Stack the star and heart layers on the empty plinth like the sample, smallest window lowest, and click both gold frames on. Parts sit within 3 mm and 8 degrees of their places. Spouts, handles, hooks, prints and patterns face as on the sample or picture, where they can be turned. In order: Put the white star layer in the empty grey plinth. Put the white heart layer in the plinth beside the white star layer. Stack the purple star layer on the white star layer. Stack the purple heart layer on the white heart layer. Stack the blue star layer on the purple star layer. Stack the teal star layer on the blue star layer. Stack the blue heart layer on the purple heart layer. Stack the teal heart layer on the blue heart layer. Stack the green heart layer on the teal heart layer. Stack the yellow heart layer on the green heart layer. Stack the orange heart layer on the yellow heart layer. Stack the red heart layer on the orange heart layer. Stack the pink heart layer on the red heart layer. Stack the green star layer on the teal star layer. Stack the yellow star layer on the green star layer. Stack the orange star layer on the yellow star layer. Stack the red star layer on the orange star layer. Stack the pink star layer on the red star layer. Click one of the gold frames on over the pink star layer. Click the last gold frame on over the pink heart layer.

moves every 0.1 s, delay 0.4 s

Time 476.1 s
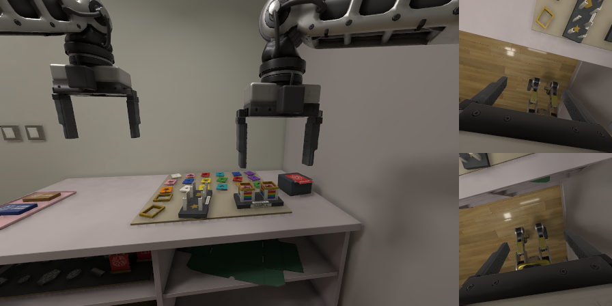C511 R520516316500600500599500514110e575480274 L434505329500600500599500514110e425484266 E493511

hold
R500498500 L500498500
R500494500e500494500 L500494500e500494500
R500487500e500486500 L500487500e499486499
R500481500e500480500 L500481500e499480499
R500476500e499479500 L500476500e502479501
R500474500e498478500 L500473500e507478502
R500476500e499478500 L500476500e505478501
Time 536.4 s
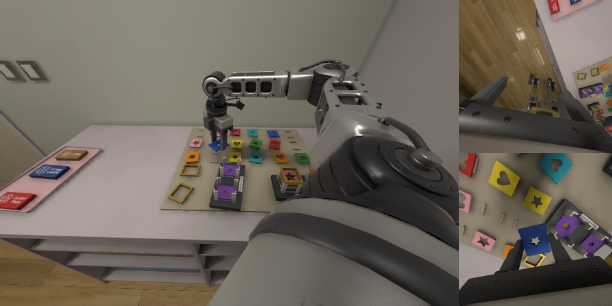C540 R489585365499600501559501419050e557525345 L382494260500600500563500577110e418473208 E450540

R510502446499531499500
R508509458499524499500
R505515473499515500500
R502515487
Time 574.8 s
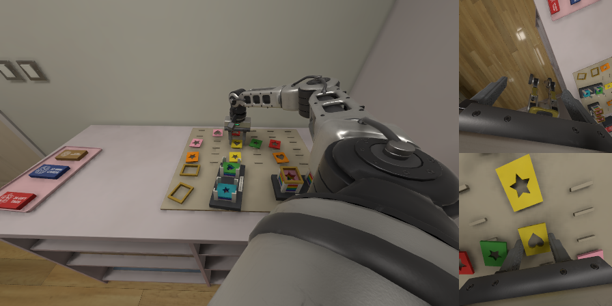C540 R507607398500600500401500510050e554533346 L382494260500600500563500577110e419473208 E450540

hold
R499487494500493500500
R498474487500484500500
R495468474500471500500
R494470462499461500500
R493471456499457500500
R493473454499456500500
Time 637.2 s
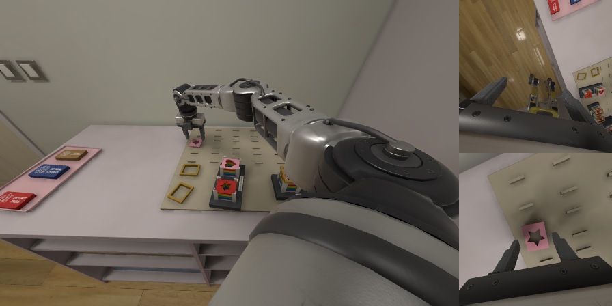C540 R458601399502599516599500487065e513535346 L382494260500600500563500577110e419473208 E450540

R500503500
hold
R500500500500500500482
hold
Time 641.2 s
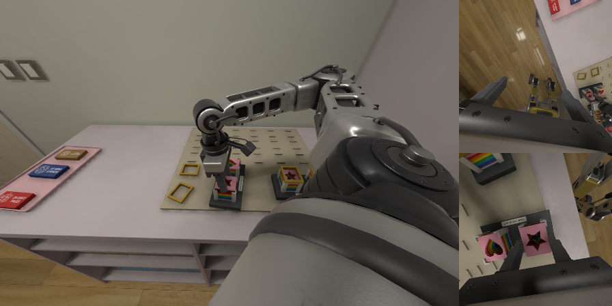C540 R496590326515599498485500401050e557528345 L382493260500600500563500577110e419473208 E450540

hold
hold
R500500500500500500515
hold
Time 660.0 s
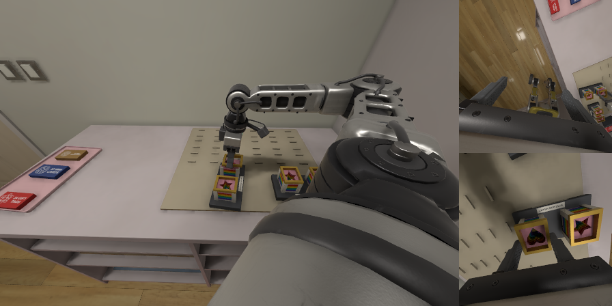C540 R500589350491600500486499401056e576530336 L382494260500600500563500577110e419473208 E450540

R498503501
R500503500
R500504500
R500507500
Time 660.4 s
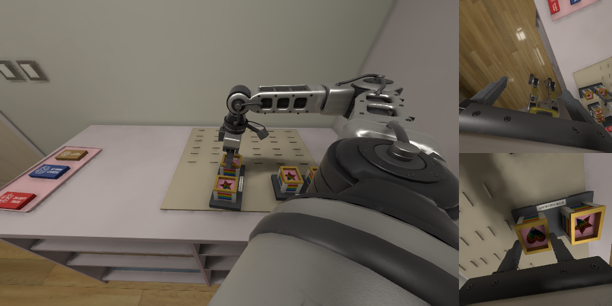C540 R498590350487599502486500401056e576530336 L382494260500600500563500577110e419473208 E450540

R500510500
R500515500
R500520500
R500521500
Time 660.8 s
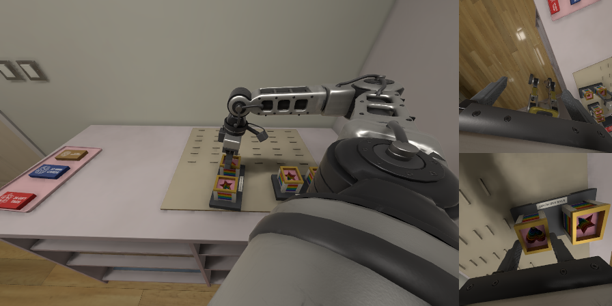C540 R498591350486599503486501401056e576530336 L382494260500600500563500577110e419473208 E450540

hold
hold
hold
R500513500
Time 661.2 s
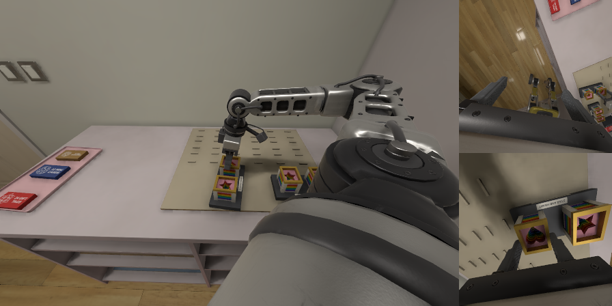C540 R498592351486599502486500401056e576531337 L382494260500600500563500577110e419473209 E450540

R500505500
R500502500
R500501500
hold
hold
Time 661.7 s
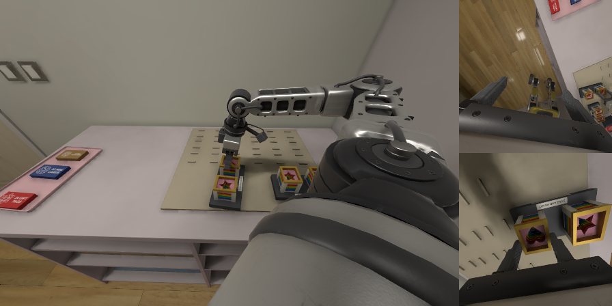C540 R498591351486599502486500401056e576531336 L382494260500600500563500577110e419473208 E450540

R500501500500500500516
hold
hold
hold
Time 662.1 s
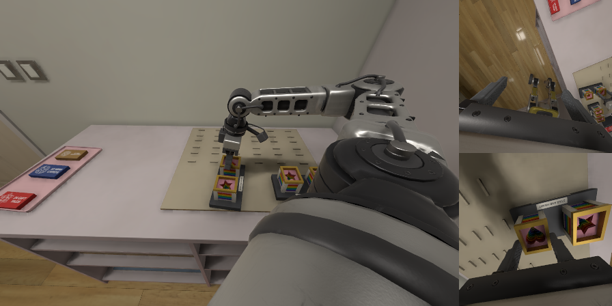C540 R498591350486599502486500401056e577530336 L382494260500600500563500577110e419473208 E450540

R500497500
R500483501
R500466502500500500539
R499453507
R500448512
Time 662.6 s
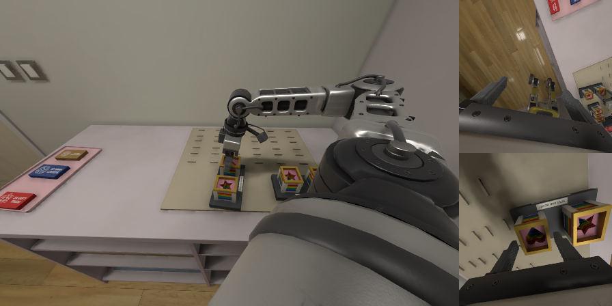C540 R498592350486599502486500401072e577530336 L382494260500600500563500577110e419473208 E450540

R500452514
R501462513
R500479508
hold
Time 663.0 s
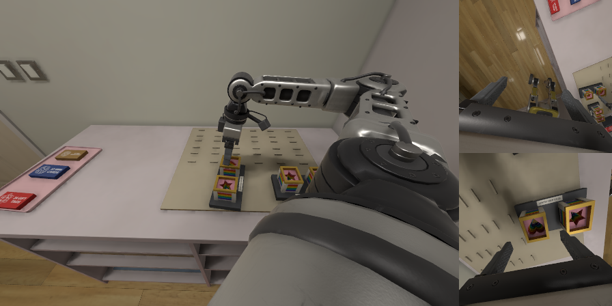C540 R498579352486599502486500401110e576529336 L382494260500600500563500577110e419473208 E450540

hold
hold
R500500500
R500502499500500500461
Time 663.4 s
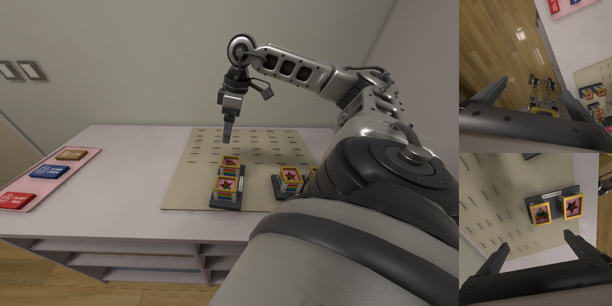C540 R498563356486599502486500401110e573528338 L382494260500600500563500577110e419473208 E450540

R501514496500500498500
R502530492500500496500
R503542488499500494500
R504548486498500493500
R503544489499500494500
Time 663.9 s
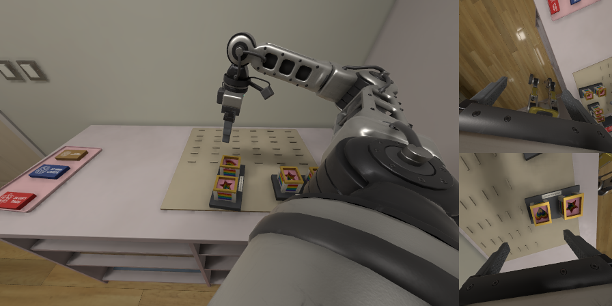C540 R498563356486599502486500401095e573528338 L382494260500600500563500577110e419473208 E450540

R502536494499500495500
R501526497499500496500
R501518499
R500509500500500499500
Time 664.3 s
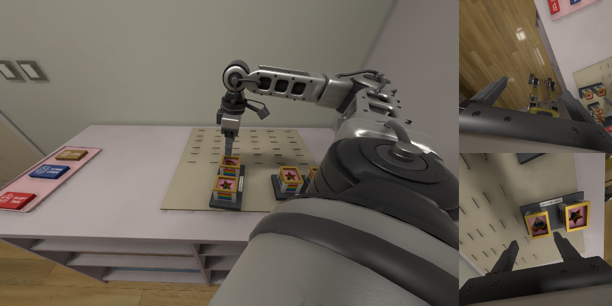C540 R499579352494600501486500401071e573530338 L382494260500600500563500577110e419473208 E450540

hold
R500500500
hold
R500500500500500500472
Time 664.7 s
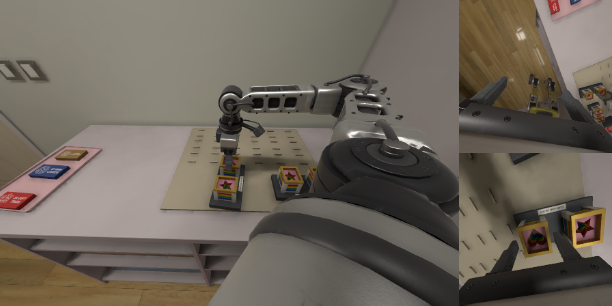C540 R500591350500600500486500401071e571531339 L382494260500600500563500577110e419473208 E450540

hold
hold
hold
hold
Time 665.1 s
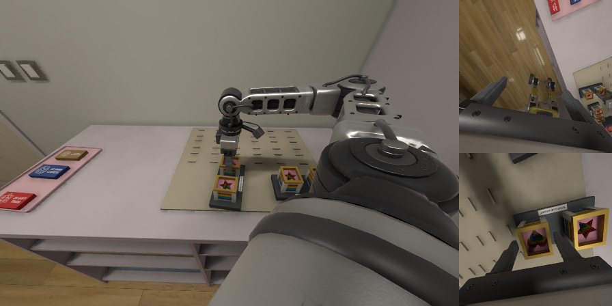C540 R500592350500600500486500401071e571531339 L382494260500600500563500577110e419473208 E450540

hold
hold
hold
R500499500
hold
R500498501
hold
hold
R500498500500500500516
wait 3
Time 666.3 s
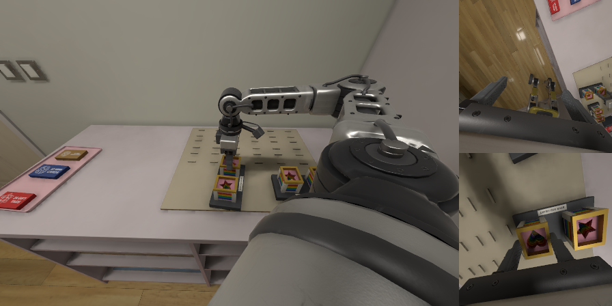C540 R500592350500600500486500401056e571531339 L382494260500600500563500577110e419473208 E450540

R500492501
R500475501
R500459504500500500539
R500449509
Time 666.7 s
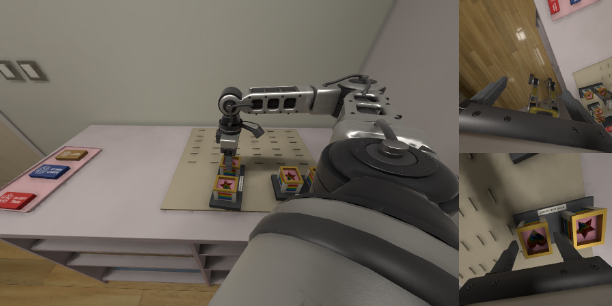C540 R500591350500600500486500401072e571531339 L382494260500600500563500577110e419473208 E450540

R500449513
R500456514e492490504 Le500500500
R501470511
R501486505
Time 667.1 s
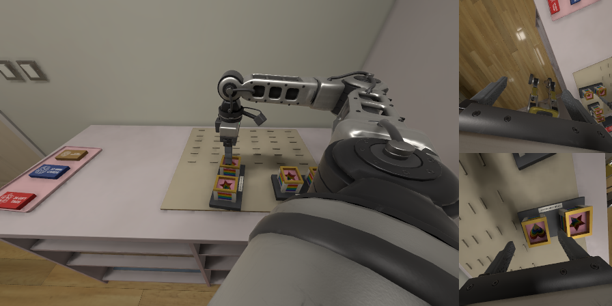C540 R500579351500600500486500401102e571530339 L382494260500600500563500577110e419473208 E450540

hold
hold
hold
hold
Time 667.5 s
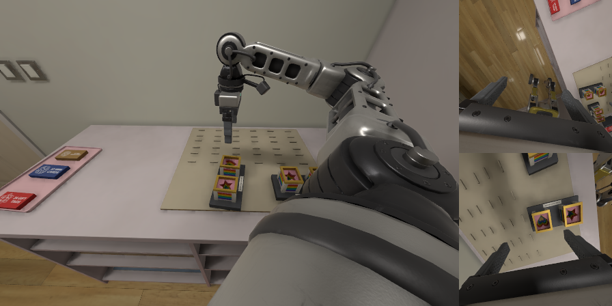C540 R500563356500600500486500401110e568527341 L382494260500600500563500577110e419473208 E450540

hold
hold
hold
hold
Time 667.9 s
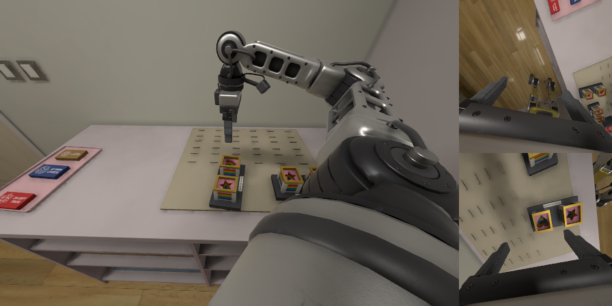C540 R500563356500600500486500401110e568527341 L382494260500600500563500577110e419473208 E450540

hold
hold
hold
hold
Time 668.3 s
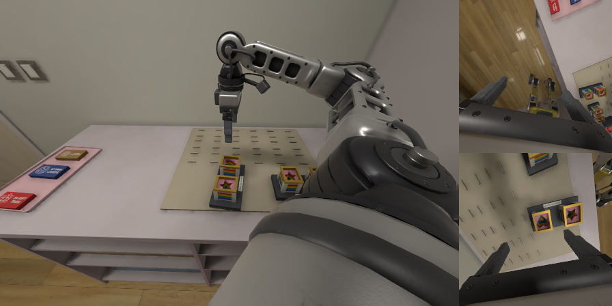C540 R500563356500600500486500401110e568527341 L382494260500600500563500577110e419473208 E450540

done
